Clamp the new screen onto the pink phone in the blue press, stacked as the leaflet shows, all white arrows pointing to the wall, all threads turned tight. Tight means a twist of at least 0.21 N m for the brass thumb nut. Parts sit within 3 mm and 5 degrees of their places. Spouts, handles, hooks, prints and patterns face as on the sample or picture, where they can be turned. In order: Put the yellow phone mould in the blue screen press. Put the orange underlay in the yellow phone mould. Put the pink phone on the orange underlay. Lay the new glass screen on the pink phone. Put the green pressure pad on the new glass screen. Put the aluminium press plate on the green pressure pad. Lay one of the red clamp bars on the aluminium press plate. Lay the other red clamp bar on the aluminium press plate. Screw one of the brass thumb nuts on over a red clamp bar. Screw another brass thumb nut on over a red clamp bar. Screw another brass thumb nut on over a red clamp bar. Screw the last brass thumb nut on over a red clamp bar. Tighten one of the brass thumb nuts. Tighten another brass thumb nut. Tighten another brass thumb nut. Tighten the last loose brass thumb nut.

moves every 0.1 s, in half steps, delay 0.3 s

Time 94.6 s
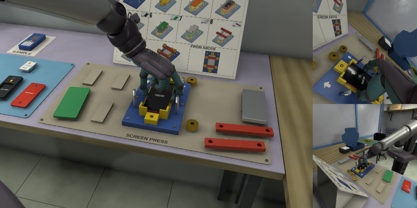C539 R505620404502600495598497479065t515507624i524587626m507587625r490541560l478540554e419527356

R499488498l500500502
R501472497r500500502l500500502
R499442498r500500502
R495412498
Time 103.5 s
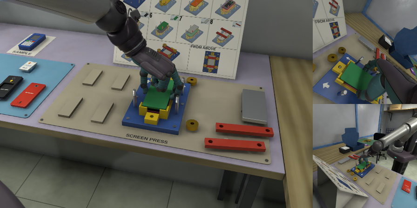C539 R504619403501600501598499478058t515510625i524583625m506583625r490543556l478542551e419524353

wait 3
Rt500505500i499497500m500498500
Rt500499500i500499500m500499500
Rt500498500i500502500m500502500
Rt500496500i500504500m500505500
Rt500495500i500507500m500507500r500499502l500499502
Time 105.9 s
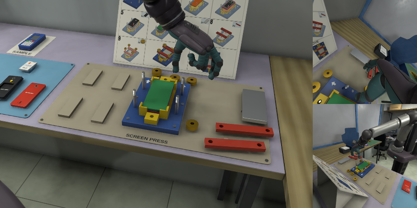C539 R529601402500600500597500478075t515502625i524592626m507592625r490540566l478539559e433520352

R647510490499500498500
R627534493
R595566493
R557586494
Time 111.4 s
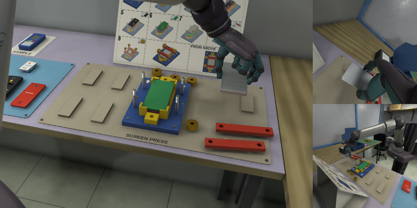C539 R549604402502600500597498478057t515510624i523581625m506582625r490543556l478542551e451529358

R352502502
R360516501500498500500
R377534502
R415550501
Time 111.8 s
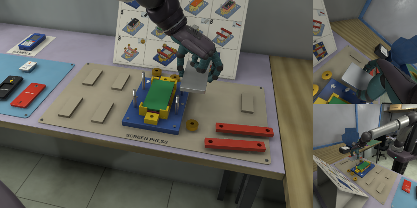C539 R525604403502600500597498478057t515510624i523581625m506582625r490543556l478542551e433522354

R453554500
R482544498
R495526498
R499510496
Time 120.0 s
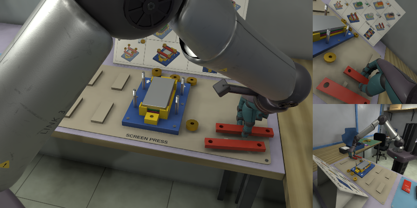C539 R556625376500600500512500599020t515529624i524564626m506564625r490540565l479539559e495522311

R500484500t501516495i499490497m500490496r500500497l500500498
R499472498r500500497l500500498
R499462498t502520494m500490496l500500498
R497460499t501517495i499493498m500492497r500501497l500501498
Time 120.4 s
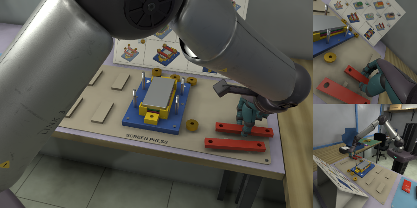C539 R556625376500600500511500599019t515530624i524564625m506564625r490540561l479539555e495522311

R497466499t501514496i499494498m499493497
R497476499t501517495i499492498m499492497l500501499
Rt501519494i498491497m499491496r499501499l500501499
Rt502521493i498490497m500490496
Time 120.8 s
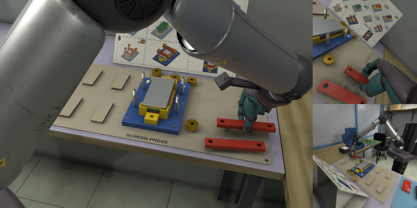C539 R556620376500600500512500599018t515530624i524563625m507563625r491540558l479540553e493520310

Rr499502499l500501499
hold
hold
hold
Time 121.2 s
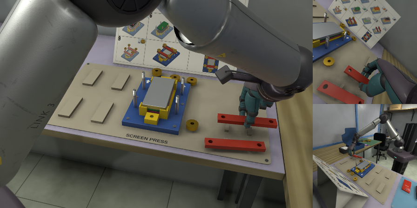C539 R556617376500600500512500599018t515530624i523564625m506563625r490541556l478541551e492519310

R500482500
R496462501e483488506
R486432509e464474507
R467418520500502500500
R439428543500504500500
R414452563500504500500
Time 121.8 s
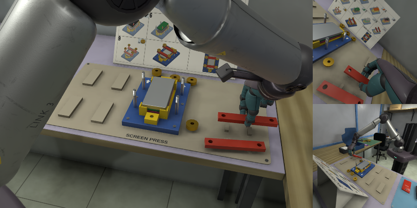C539 R556615376500600500512500599018t515530624i523564625m507563625r490543556l478542551e491518310

R395478576500506500500
R389490582500506500500
R386496584501506502500
R386498584501506502500
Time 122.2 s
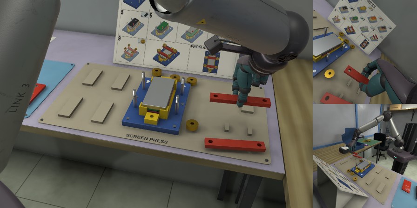C539 R549604382500600500513500599018t515530624i523564625m507563625r490543556l478542551e482512312

R387498581500506500500
R387498581502506499500
R394500576502506499500
R404504571
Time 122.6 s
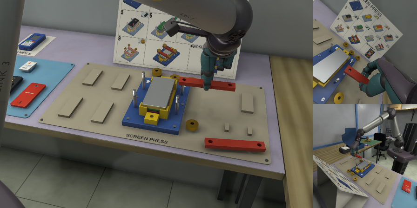C539 R531603395499600500516500599018t515530624i523564625m507563625r490543556l478542551e473508316

R426510554
R449512535500502500500
R473512518
R487510507
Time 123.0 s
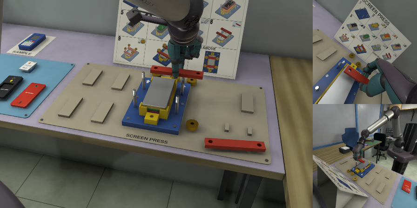C539 R513604408500600500520500598018t515530624i523564625m507563625r490543556l478542551e465507321

hold
hold
hold
hold
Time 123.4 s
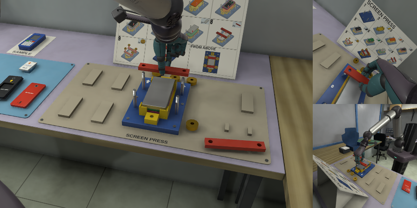C539 R507606414500600500521500598018t515530624i523564625m507563625r490543556l478542551e463507324

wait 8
R501498496
hold
hold
hold
R499506498
R499514498501498502500
R499522498
R501526497t501520493i499490497m499490496
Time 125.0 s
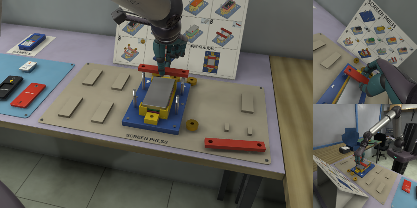C539 R507606413500600500521500598018t515530624i523564625m507563625r490543556l478542551e463507324

R499526498
R499526498500500500500
R501522497
R501518497
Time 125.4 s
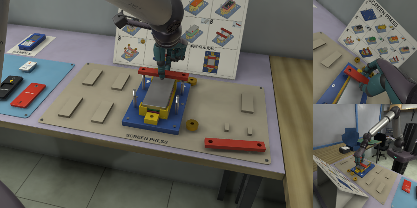C539 R507609414499600500520500598018t515530624i523564625m507563625r490543556l478542551e465508324

hold
R499504498
hold
hold
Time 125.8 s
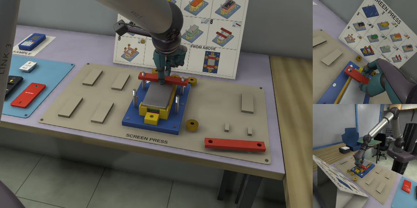C539 R507614414499600500520500598018t515530624i524564625m506563625r490543556l478542551e467509325

hold
hold
hold
Rt500510497i500495498m500495498
Rt500499500i500499500m500499500
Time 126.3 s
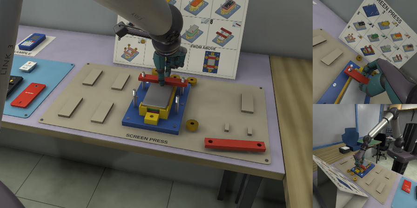C539 R507614414499600500520500598018t515530624i524564625m506563625r490543556l478542551e467510326

Rt500498500i500502500m500502500
Rt500497500i500505500m500505500
Rt500495500i500506500m500507500r500499502l500499501
Rt500494500i500505500m500507500r501497503l501497503
Rt500494500m500506500r500498506l501498505
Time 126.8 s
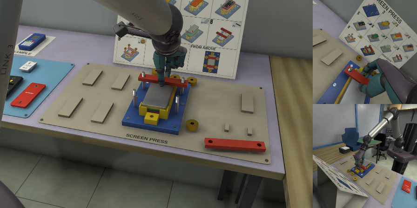C539 R507614414499600500520500598022t515528624i524565625m506564625r490543556l478542551e467510326

Ri500501500r500499504
R499490498t500499500r500500503l500500502
R499474498m500502500r500500505l500500504
R507448489t501507500i500497500m500497500r500500504e473484489
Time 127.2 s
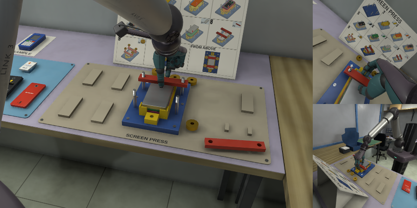C539 R507614414499600500520500598034t515522624i524570625m506572625r490540561l479539555e467510326

R518426474500498500500t501514498i499494499m500493499r500501500l501500500
R539424450t501512498i499495499m500494499r500500498
R561442423500496500500t500502500i500501500m500499500r500500499l501500500
R579468401500494500500t499491502i501506501m500504501r500500502l500500502
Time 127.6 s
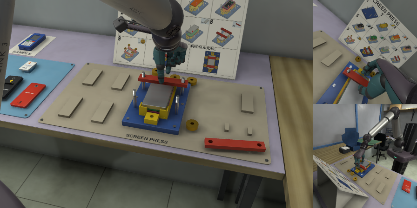C539 R507610413499600500520500598031t515525624i524569625m506572625r490540565l478539559e466509325

R586488390500492500500t499488502i501507501m500505501r500500502
R589496387500492500500r500500502
R590498389500492500500l500500501
R590498389500492500500
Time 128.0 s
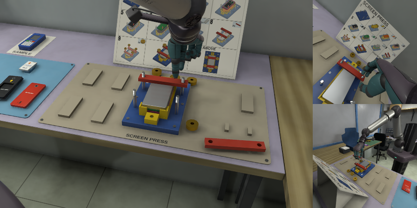C539 R517601401499600500517500598028t515527624i524570625m506570625r490540565l479539559e464505317

R590498389499490498500
R588504390499490498500
R588514390499492498500
R574538405
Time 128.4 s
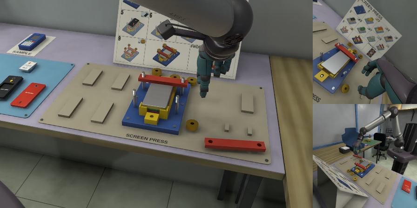C539 R531601384499600500513500599036t515521625i524573625m506573625r490540566l479539560e470505310

R555568429500496500500
R532582459
R514576480e543528506
R504554492
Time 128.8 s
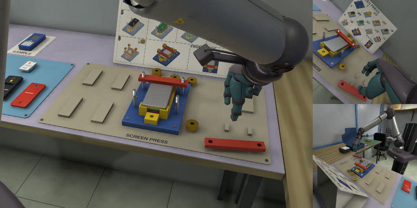C539 R545604367500600500509500600036t515521625i524573625m506573625r490540566l479539560e477508305

hold
R497512499
hold
hold
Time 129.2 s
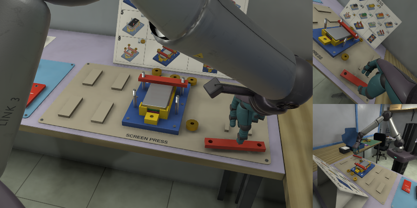C539 R548616363500600500508500600036t515521625i524573625m506573625r490540566l479539560e485512304

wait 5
R498498501
hold
hold
R497510499
R497522499
R497534499
R499538498
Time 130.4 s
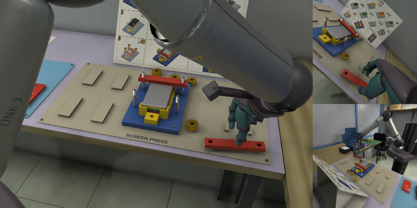C539 R548617363500600500508500600036t515521625i524573625m506573625r490540566l479539560e485513305

R499534498
R499526498
hold
R497506499
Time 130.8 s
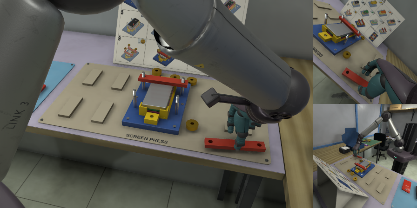C539 R548621363500600500508500600036t515521625i524573625m506573625r490540566l479539560e488515305

hold
Rt500507500i500494500m500494500
Rt500513500i500488500m500488500
Rt500513500i500499500m500488500
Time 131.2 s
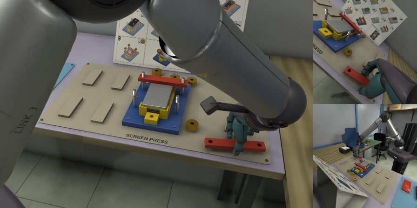C539 R548625363500600500508500600036t515521625i524573625m506573625r490540566l479539560e489516305

Rt500503500i499496499m500498500
Rt501505498i499494498m500500498r500500499l500500499
Rt501513494i499489497m500495496r500500497l501500497
Rt502520492i499489497m499490495
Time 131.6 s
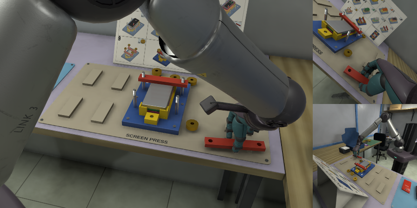C539 R548624364500600500508500600023t515530625i525570627m506565626r490540566l479539560e489516305

R499494498t501518493r500500497l501501497
R499486498t501518494i498489497m499489496r500500497l501500497
R499472498r500500497l500500498
R498462501r500500497l500500498
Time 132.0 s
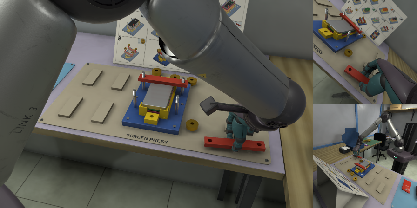C539 R548625363500600500508500600019t515532623i524566625m506565625r490540564l479539557e489516305

R498460501r500500497l500500498
R498464501
R499476498r500501498l500501498
hold
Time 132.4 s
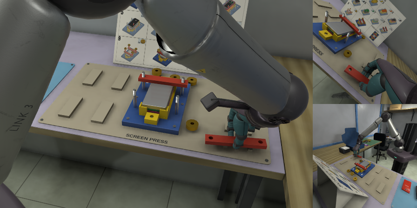C539 R548621363500600500507500600018t515532624i523565625m506565624r490540560l479540554e488515305

hold
Rm500491497r499501499l500501499
hold
hold
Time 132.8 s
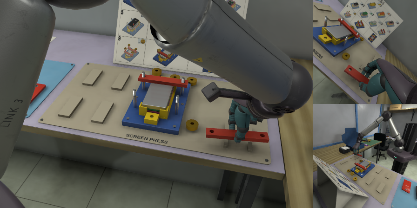C539 R548617363500600500508500600018t515532624i523565625m505565624r491541558l479540552e486513304

Rm500490496r500501499
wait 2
R497480499
R496458501
R481430511500502500500
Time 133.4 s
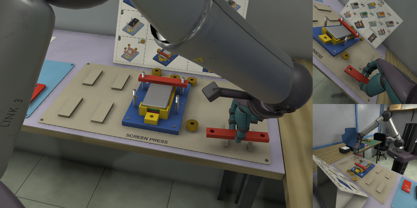C539 R548617363500600500508500600018t515532623i523565625m506565625r490542556l478541551e486513304

R459416523
R426430543500506500500
R400456559502508499500
R381480572503508501500
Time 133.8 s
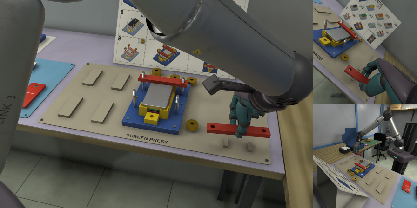C539 R547612364500600500508500600018t515532624i523565625m506565625r490542556l478541551e483511304

R376492574503510501500
R374496575503510501500
R374500575503510501500
R379502571503508501500t500518494r500501499
